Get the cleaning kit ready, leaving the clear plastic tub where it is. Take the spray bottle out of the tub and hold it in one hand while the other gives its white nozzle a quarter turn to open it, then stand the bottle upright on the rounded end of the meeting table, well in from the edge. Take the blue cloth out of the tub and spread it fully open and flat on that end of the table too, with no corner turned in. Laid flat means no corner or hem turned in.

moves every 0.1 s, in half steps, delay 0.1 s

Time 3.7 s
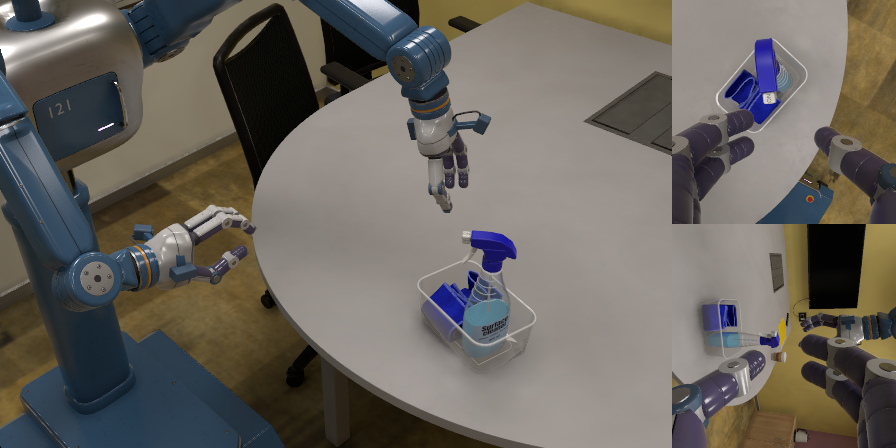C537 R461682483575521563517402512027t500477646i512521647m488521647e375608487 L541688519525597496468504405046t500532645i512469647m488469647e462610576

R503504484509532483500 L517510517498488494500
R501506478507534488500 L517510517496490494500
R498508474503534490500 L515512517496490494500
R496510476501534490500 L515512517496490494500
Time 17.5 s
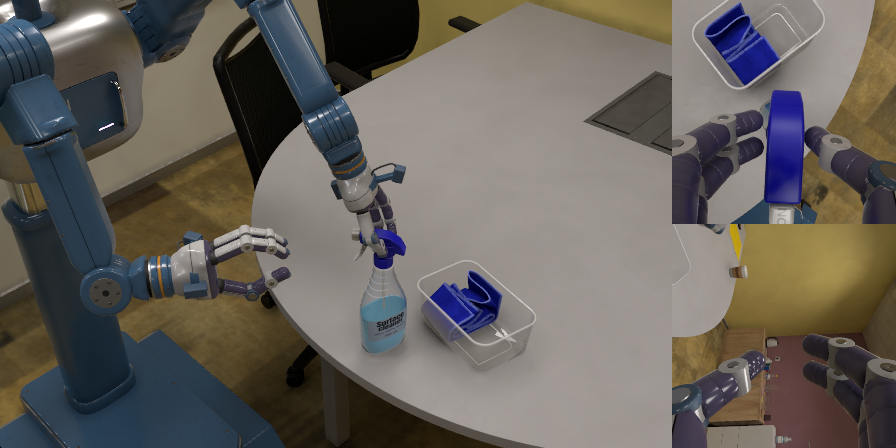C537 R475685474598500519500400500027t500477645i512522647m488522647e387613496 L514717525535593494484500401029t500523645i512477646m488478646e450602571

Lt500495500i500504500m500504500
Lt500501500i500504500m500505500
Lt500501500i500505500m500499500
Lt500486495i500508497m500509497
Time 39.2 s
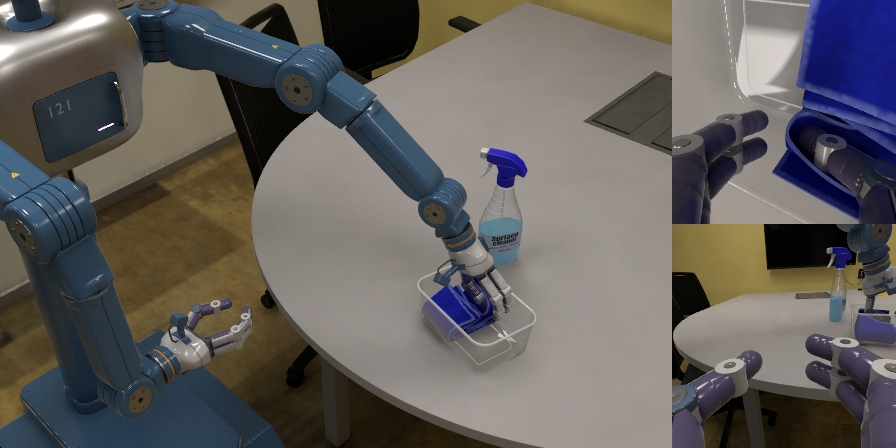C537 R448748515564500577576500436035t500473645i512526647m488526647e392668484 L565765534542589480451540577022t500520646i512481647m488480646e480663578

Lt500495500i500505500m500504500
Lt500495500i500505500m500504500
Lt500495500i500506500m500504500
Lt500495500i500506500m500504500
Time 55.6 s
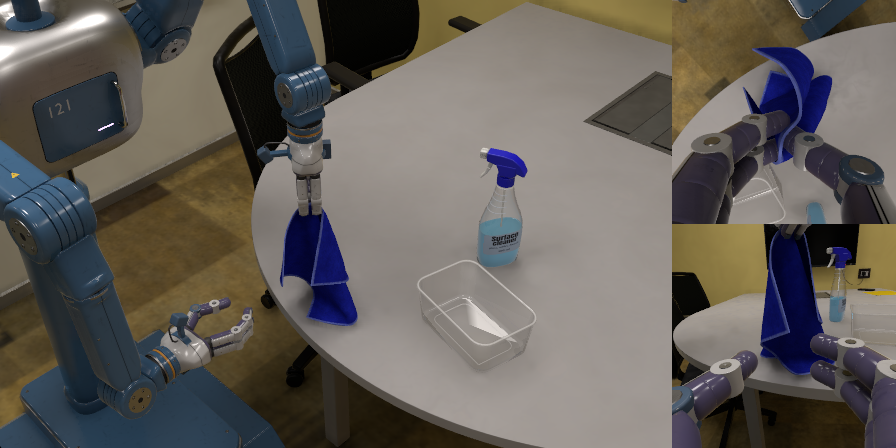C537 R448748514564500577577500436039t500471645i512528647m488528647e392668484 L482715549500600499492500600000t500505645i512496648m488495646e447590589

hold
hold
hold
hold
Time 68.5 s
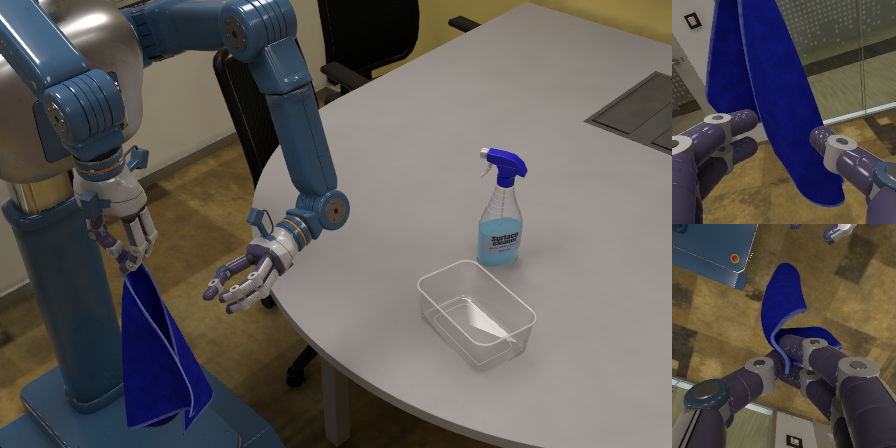C537 R427673463501600503594500467000t500496645i512504647m488502647e366586517 L450718490434519428434532568039t500529646i512472647m488472646e462632559

L495584520517490521500
L495580520517490521500
L495572518515490519500
L497552514511492513500
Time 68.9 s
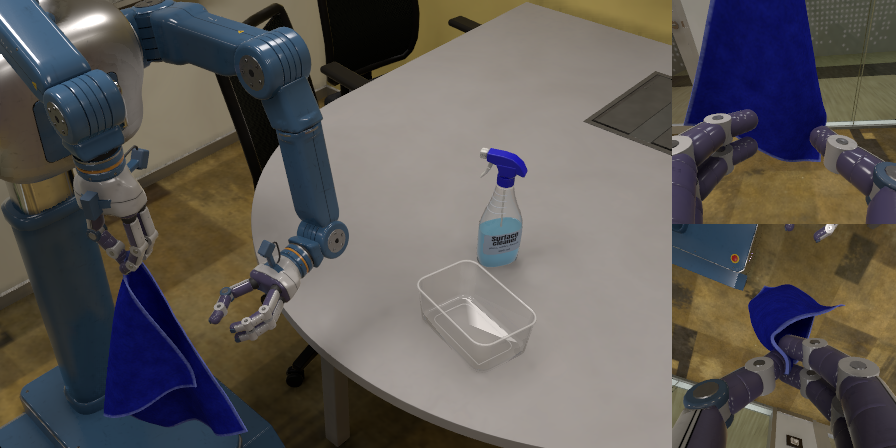C537 R427673462501600503594500467000t500496645i512504647m488502647e366586517 L450736494436517425426510566039t500529646i512472647m488472646e466648559

L497536510509494509500
L496516506
hold
hold
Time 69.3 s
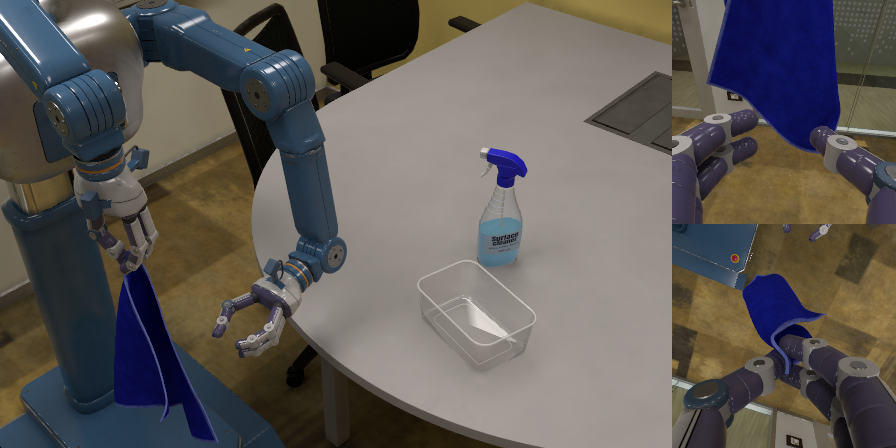C537 R427673463501600503594500467000t500496645i512504647m488502647e366586517 L450745496438517424423500563039t500529646i512472647m488472646e467656559

hold
hold
hold
L496498502
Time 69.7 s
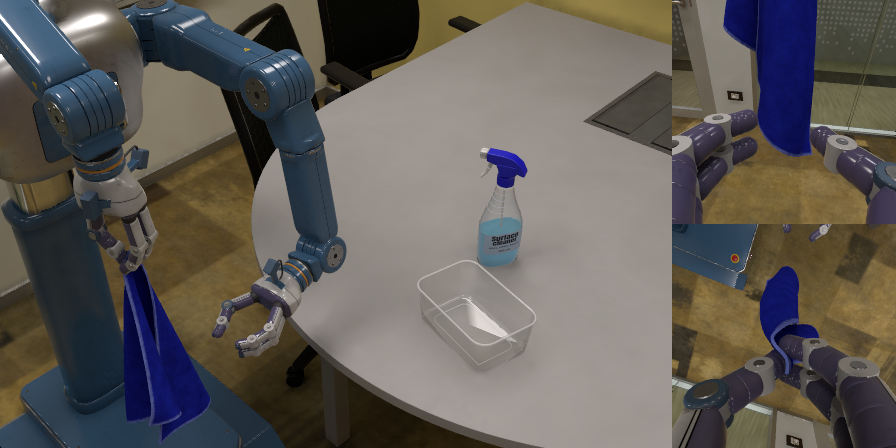C537 R427673463501600503594500467000t500496645i512504647m488502647e366586517 L450745496438517424423500563039t500529646i512472647m488472646e467656559

hold
L496498502
hold
hold
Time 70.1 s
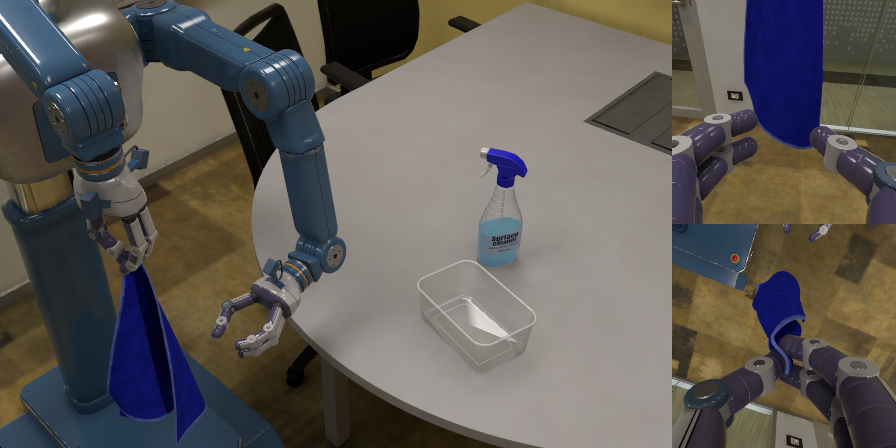C537 R427673463501600503594500467000t500496645i512504647m488502647e366586517 L450745496438517424423500563039t500529646i512472647m488472646e467656559

hold
hold
hold
hold
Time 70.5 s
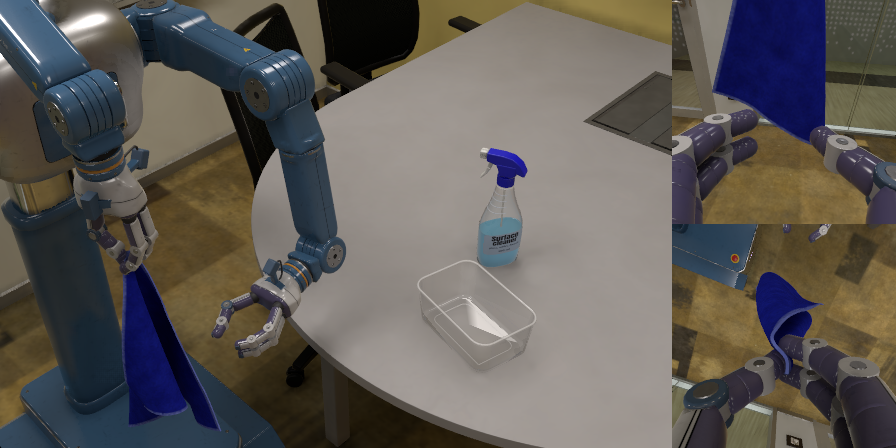C537 R427673463501600503594500467000t500496645i512504647m488502647e366586517 L450745496438517424423500563039t500529646i512472647m488472646e467656559

hold
hold
hold
hold
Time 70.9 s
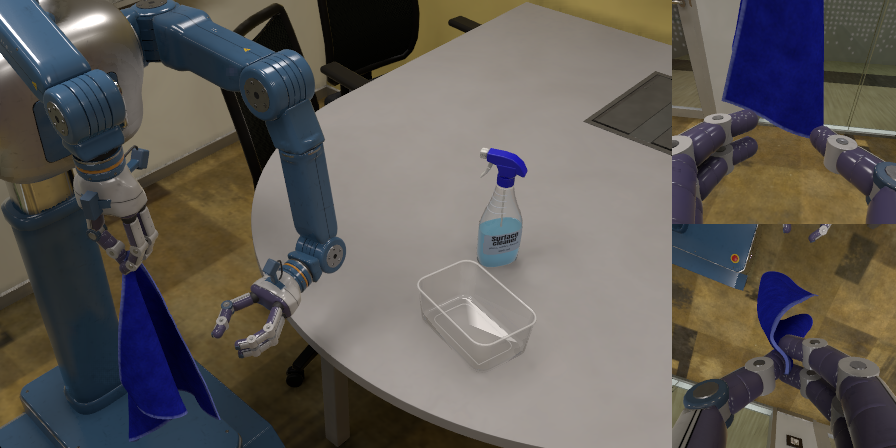C537 R427673463501600503594500467000t500496645i512504647m488502647e366586517 L450745496438517424423500563039t500529646i512472647m488472646e467656559

hold
hold
hold
hold
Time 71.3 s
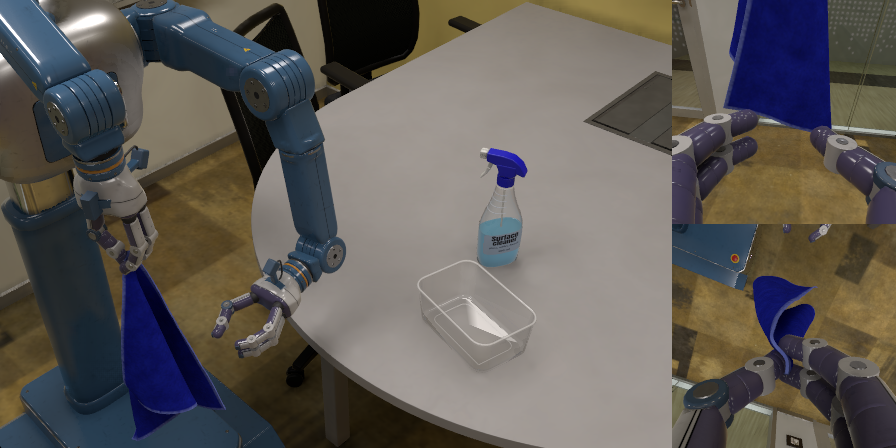C537 R427673463501600503594500467000t500496645i512504647m488502647e366586517 L450745496438517424423500563039t500529646i512472647m488472646e467656559

hold
hold
hold
hold
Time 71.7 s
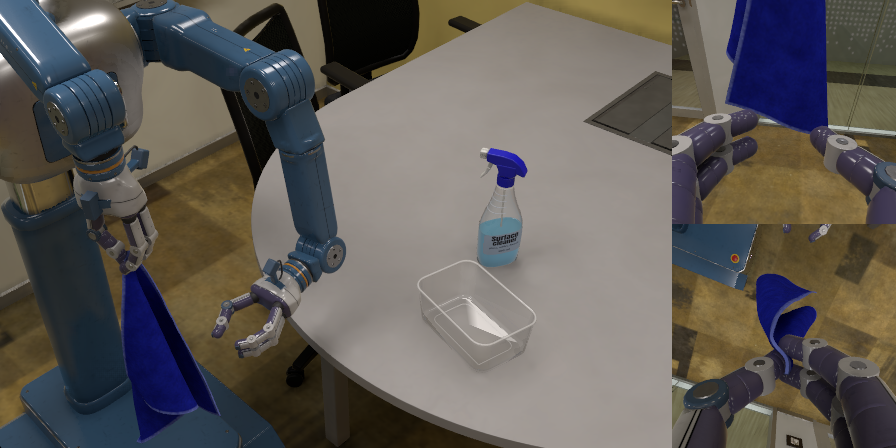C537 R427673463501600503594500467000t500496645i512504647m488502647e366586517 L450745496438517424423500563039t500529646i512472647m488472646e467656559

hold
hold
hold
hold
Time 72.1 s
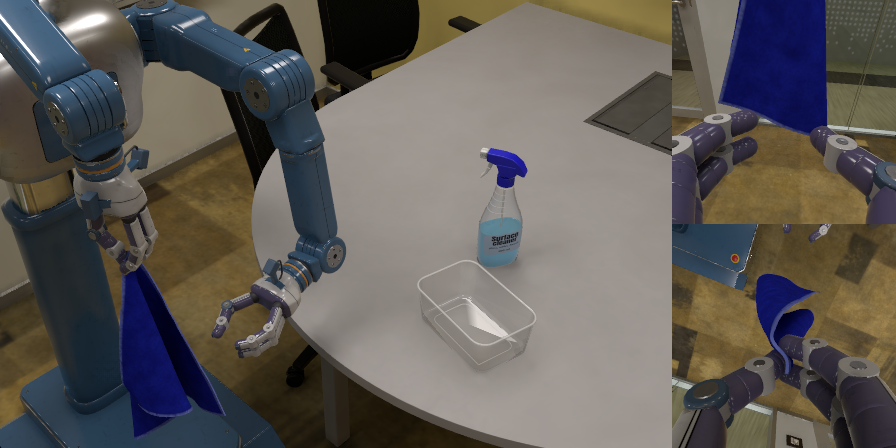C537 R427673463501600503594500467000t500496645i512504647m488502647e366586517 L450745496438517424423500563039t500529646i512472647m488472646e467656559

hold
hold
hold
hold
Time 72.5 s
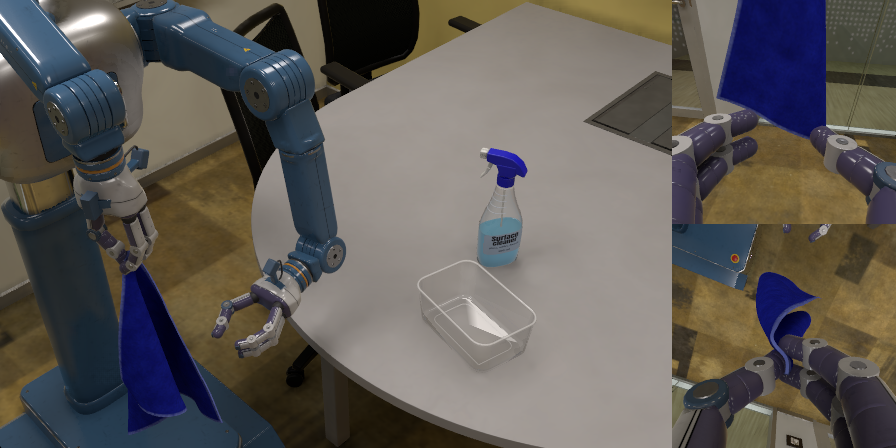C537 R427673463501600503594500467000t500496645i512504647m488502647e366586517 L450745496438517424423500563039t500529646i512472647m488472646e467656559

hold
hold
hold
hold
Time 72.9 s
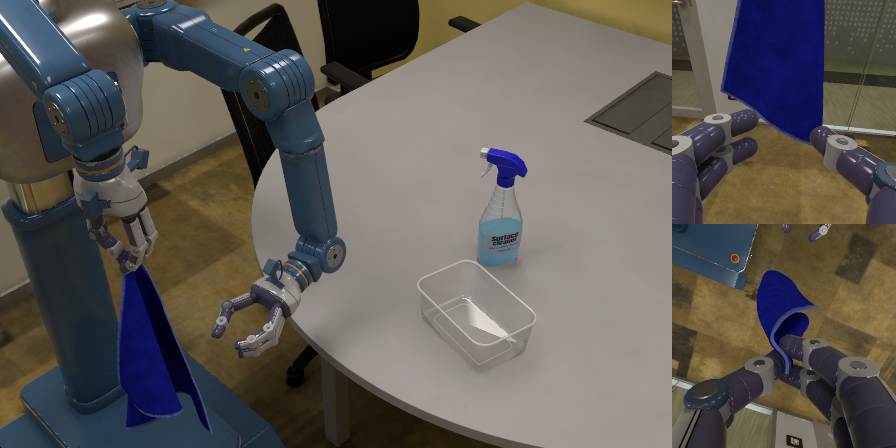C537 R427673463501600503594500467000t500496645i512504647m488502647e366586517 L450745496438517424423500563039t500529646i512472647m488472646e467656559

hold
hold
hold
hold
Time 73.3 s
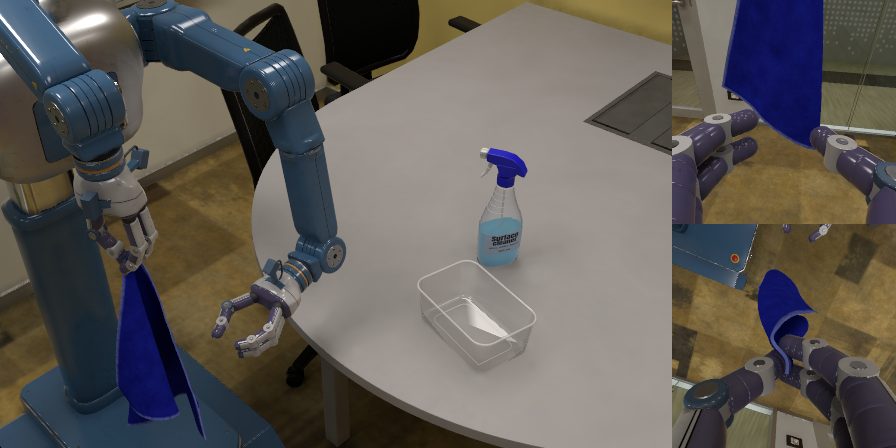C537 R427673463501600503594500467000t500496645i512504647m488502647e366586517 L450745496438517424423500563039t500529646i512472647m488472646e467656559

hold
hold
hold
hold
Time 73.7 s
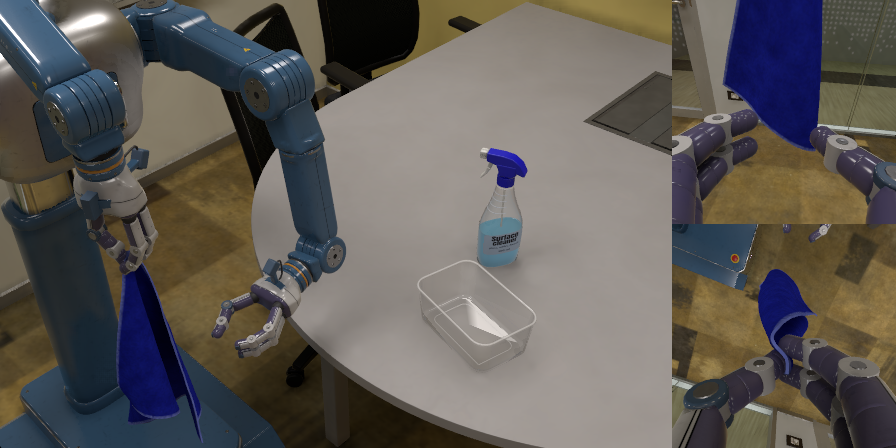C537 R427673463501600503594500467000t500496645i512504647m488502647e366586517 L450745496438517424423500563039t500529646i512472647m488472646e467656559

hold
R498498504500494500500 Lt500506500i500494500m500494500
R498498504500488500500 Lt500510500i500490500m500490500
R496498504500480500500
R496498504498474500500 Li500494500
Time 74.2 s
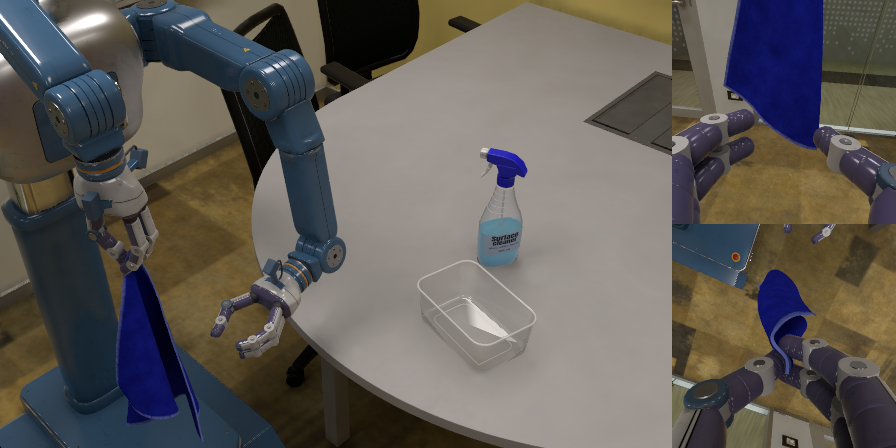C537 R427673462501600504596500471000t500496645i512504647m488502647e366586517 L450745496438517424423500563048t500533646i512468647m488468647e467656559

R496498504498470500500
R496496504500468500500 Lt500501500
R496496502500468500500
R496498502500468500500
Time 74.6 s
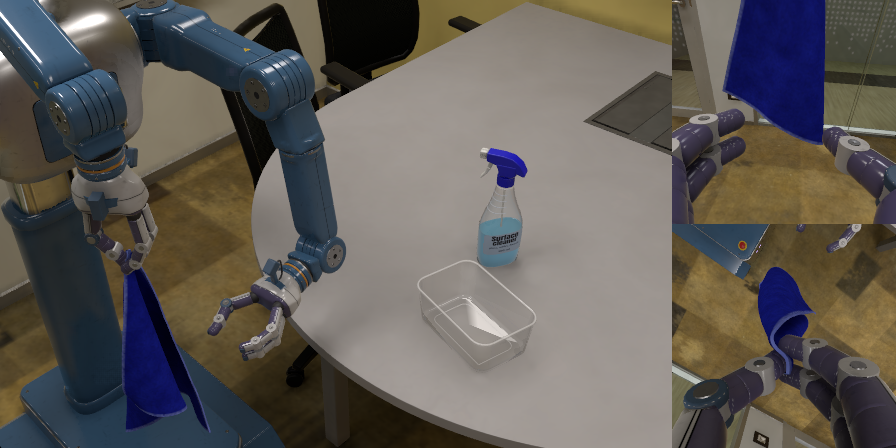C537 R426673463500600503600500492000t500496645i512504647m488502647e367586517 L450745496438517424423500563059t500538646i512462647m488463646e467656559

R496498504500468500500
R496498504500466500500
R496498504500466500500
R496498504500468500500
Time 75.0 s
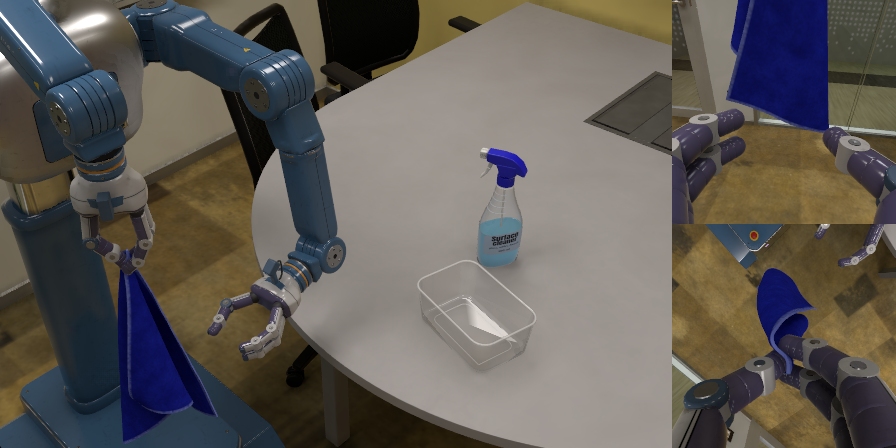C537 R426673462499600503599500517000t500496645i512504647m488502647e367586517 L450745496438517424423500563059t500539646i512462647m488462646e467656559

R496498502500466500500
R496498502500466500500
R496498504500468500500
R496498504500468500500
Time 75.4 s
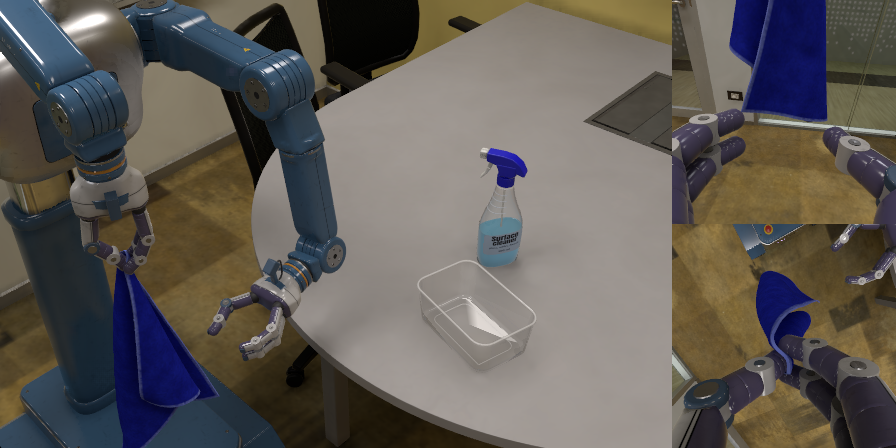C537 R426673462498600503591500541000t500496645i512504647m488502646e367587517 L450745496438517424423500563059t500539646i512462647m488462646e467656559

R496496504500466500500
R496496504500466498500
R496498504500468498500
R496498502500468500500
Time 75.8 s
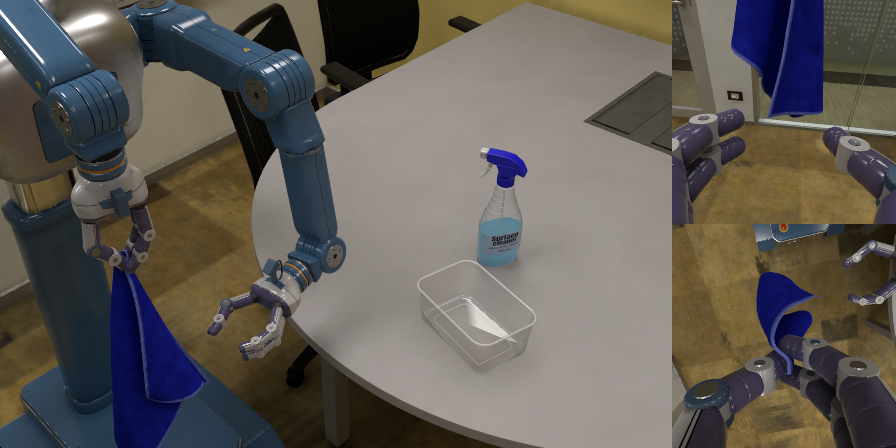C537 R426673462498600503578500563000t500496645i512504647m488501646e367586517 L450745496438517424423500563059t500539646i512462647m488462646e467656559

R496498502498466500500
R496498504500468500500
R496498504500470500500
R496498504500472500500
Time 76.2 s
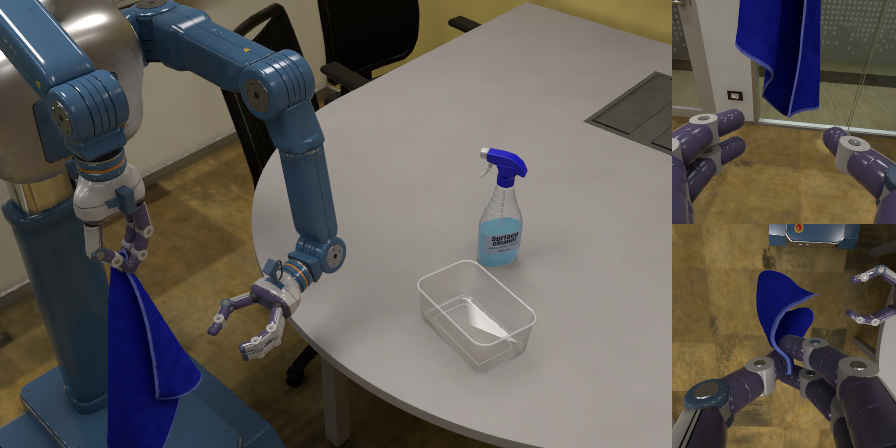C537 R425673462497600502561500579000t500496645i512504647m488501646e367586517 L450745496438517424423500563059t500539646i512462647m488462646e467656559

R496498504500478500500
R496496504500484500500
hold
R498498504
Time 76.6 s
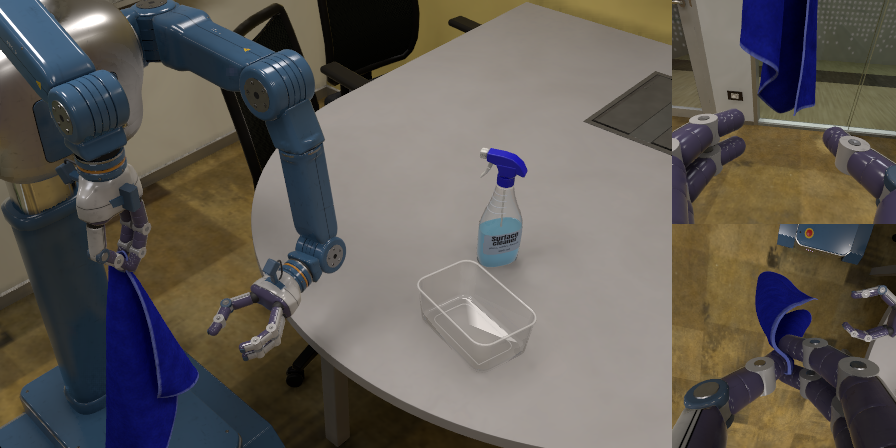C537 R425673462497600502546500589000t500497645i512504647m488501646e367587517 L450745496438517424423500563059t500539646i512462647m488462646e467656559

hold
hold
hold
hold
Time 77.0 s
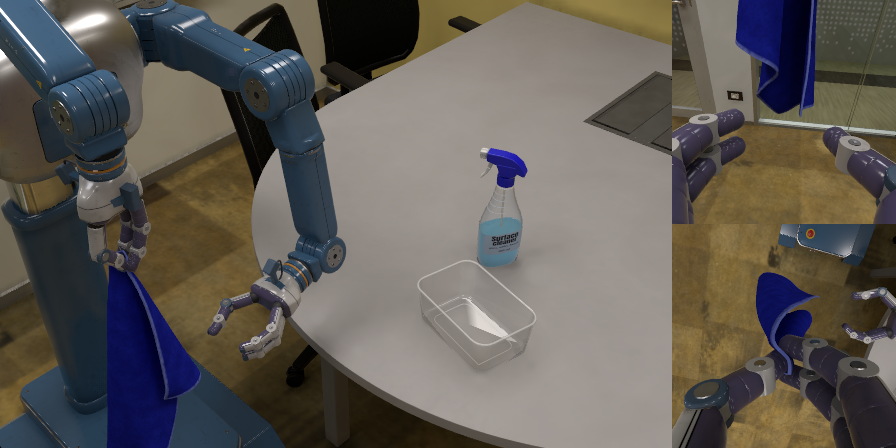C537 R425673462497600502546500589000t500497645i512504647m488501646e367587517 L450745496438517424423500563059t500539646i512462647m488462646e467656559

hold
hold
hold
hold
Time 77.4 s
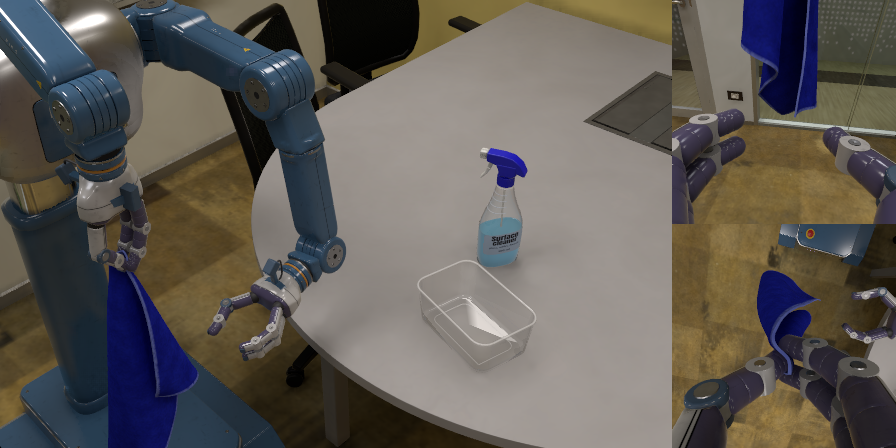C537 R425673462497600502546500589000t500497645i512504647m488501646e367587517 L450745496438517424423500563059t500539646i512462647m488462646e467656559

hold
hold
hold
hold
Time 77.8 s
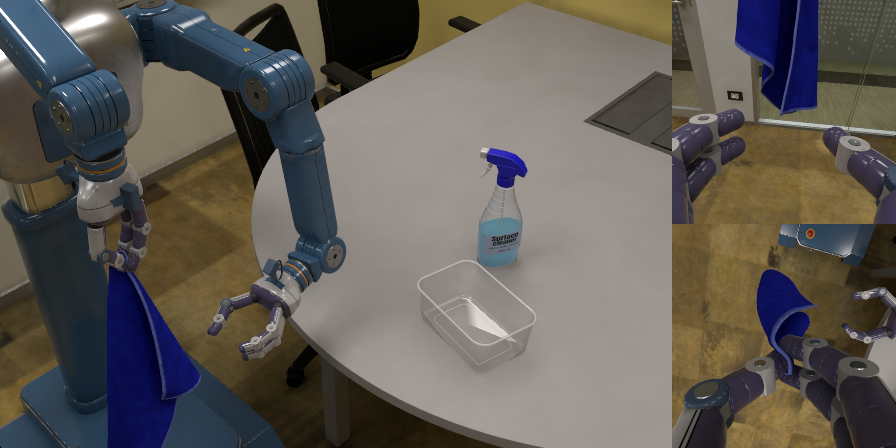C537 R425673462497600502546500589000t500497645i512504647m488501646e367587517 L450745496438517424423500563059t500539646i512462647m488462646e467656559

hold
hold
hold
hold
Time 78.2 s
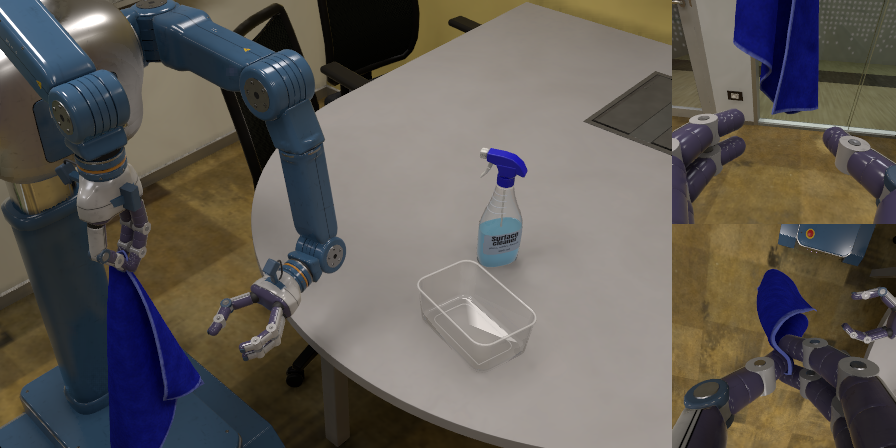C537 R425673462497600502546500589000t500497645i512504647m488501646e367587517 L450745496438517424423500563059t500539646i512462647m488462646e467656559

hold
hold
hold
hold
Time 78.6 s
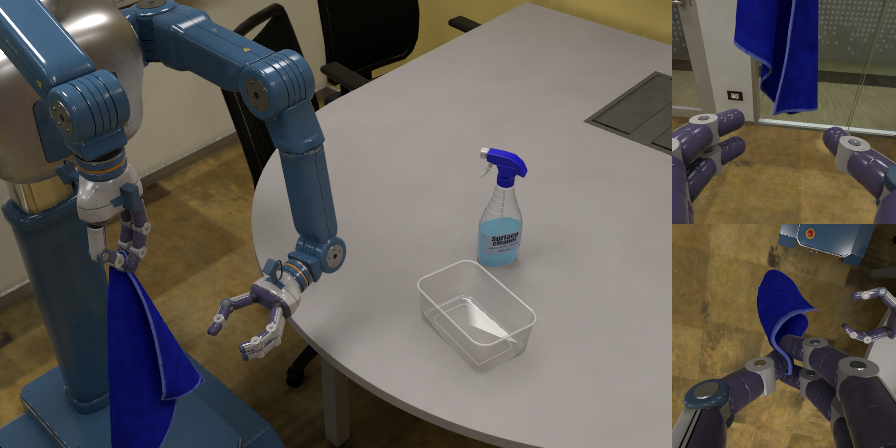C537 R425673462497600502546500589000t500497645i512504647m488501646e367587517 L450745496438517424423500563059t500539646i512462647m488462646e467656559

hold
hold
L490498493500504500500t500497500i500502500m500502500
L481500479498512502500t500496500i500503500m500503500
